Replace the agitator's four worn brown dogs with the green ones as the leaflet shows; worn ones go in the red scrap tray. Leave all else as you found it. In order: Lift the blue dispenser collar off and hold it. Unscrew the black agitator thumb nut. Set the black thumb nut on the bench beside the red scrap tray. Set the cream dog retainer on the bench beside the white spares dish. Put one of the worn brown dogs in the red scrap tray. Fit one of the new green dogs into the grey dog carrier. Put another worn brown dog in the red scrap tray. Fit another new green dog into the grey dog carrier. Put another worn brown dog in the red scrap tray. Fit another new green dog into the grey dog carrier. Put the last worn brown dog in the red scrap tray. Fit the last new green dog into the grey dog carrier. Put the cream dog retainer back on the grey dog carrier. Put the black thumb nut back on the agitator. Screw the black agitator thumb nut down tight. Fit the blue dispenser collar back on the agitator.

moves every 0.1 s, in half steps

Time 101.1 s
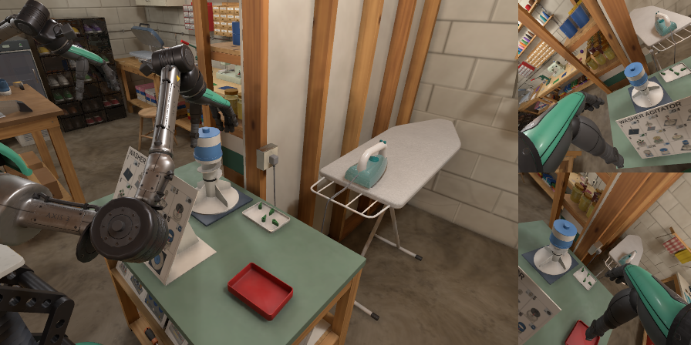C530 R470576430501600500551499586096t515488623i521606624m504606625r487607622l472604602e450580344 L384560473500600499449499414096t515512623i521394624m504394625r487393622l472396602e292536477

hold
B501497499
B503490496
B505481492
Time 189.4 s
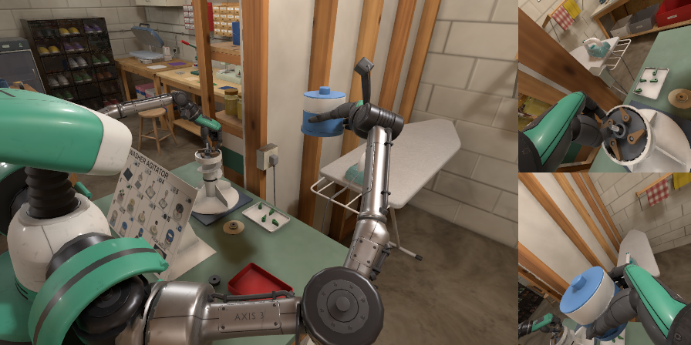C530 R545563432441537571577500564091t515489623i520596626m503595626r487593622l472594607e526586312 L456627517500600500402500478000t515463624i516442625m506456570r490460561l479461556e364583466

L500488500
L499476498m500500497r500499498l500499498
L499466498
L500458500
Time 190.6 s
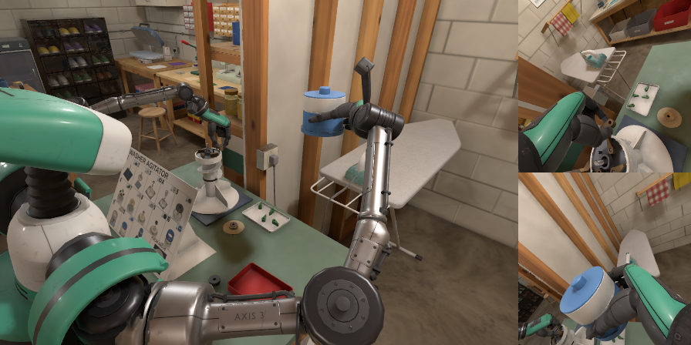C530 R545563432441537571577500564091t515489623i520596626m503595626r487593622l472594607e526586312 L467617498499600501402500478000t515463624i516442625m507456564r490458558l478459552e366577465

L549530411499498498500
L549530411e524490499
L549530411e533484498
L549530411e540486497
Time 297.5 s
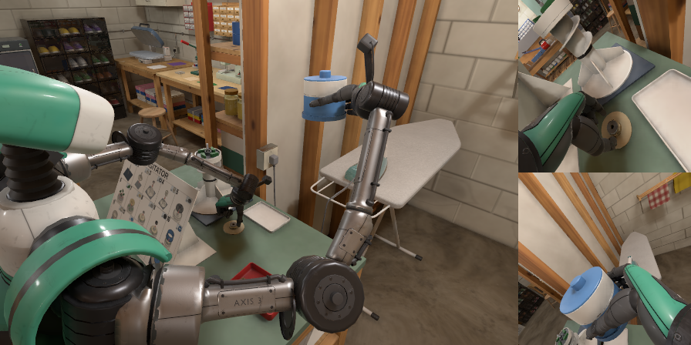C530 R545554432441537571577500564091t514489623i520595626m503595626r487593622l472594607e523593326 L477675468500600500569500428029t515484625i515423626m506457575r490460566l478461559e417593451

L497522500
L500520500
L500518500
hold
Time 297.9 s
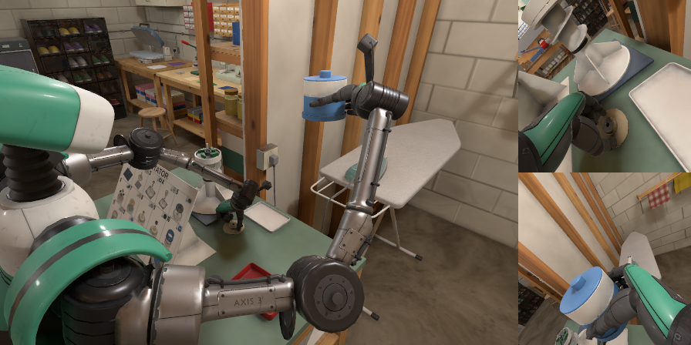C530 R545554432441537571577500564091t514489623i520595626m503595626r487593622l472594607e523593326 L477680468500600500569500428029t515484625i515423626m506457575r490460566l478461559e418595450

hold
hold
Lt500494500i500505500
hold
Lt500494500i500506500
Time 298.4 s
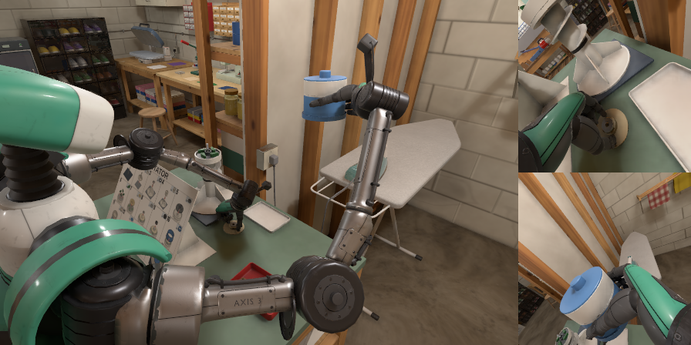C530 R545554432441537571577500564091t514489623i520595626m503595626r487593622l472594607e523593326 L477680468500600500569500428024t515480625i515426626m506457575r490460566l478461559e418595450

Lt500494500i500506500
Lt500495500i500506500
Lt500494500i500507500
Lt500494500i500507500
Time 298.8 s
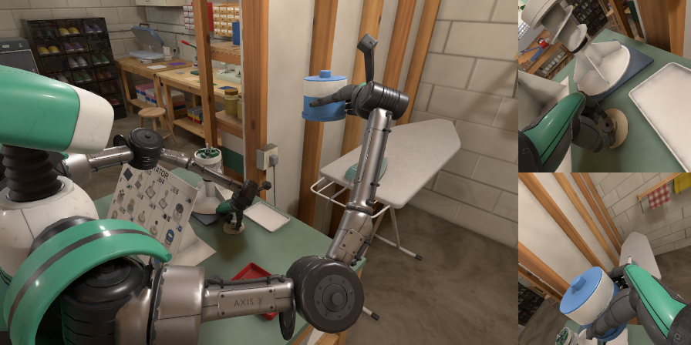C530 R545554432441537571577500564091t514489623i520595626m503595626r487593622l472594607e523593326 L477680468500600500569500428018t515477625i515430626m506457575r490460566l478461559e418595450

Lt500499499i500507499
Lt501494498m500500499
Lt501489497i502511497m500500497r500500498l501500498
L499504498t502482496i503515496r500500497
L499504498500500500500m500500497l501499497
Lt501483496m500500497r500500497
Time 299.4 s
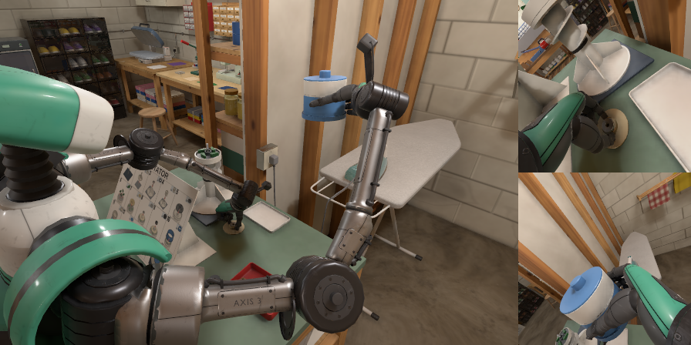C530 R544554432441537571577500564091t514489623i520595626m503595626r487593622l472594607e523593326 L476680468500600500569500428016t515476624i516433626m506457572r490460563l479461557e418595450

Lt501484496m500500497r500500497l501500497
Rt502535504 Lm500500497l500500498
Lm500500497r500500497l500500498
Lm500500497r500500497l500500498
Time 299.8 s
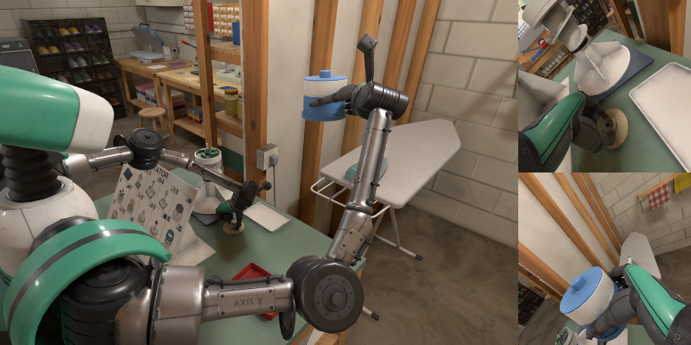C530 R544554432441537571577500564091t515489623i520595626m503595626r487593622l472594607e523593326 L476680468500600500569500428016t515475624i516433626m506457568r490460560l479460555e418595450

L500496500
L500480500m500500497r500499498l500499498
L498460501
L498444501
